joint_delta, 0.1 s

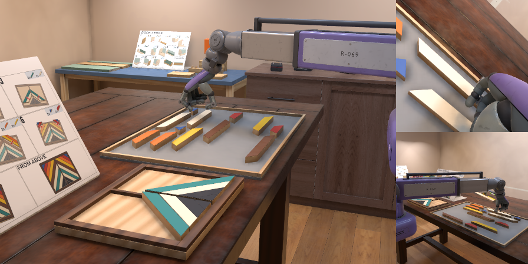R joints 24 90 162 12 -68 -28, 701 -249 47, -21 0 -98, 98 3 -21, 22, tips 16 20 106, 17 77 105, 7 36 87, -8 32 78, -19 32 70. Torso joints 680. Base. Camera 210 1158 392, 32 -91 -27, -94 -33 1

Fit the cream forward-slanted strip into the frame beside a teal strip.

R514492511496515498501t500500500i500500500m500500499r500500499l500500500 B500500500
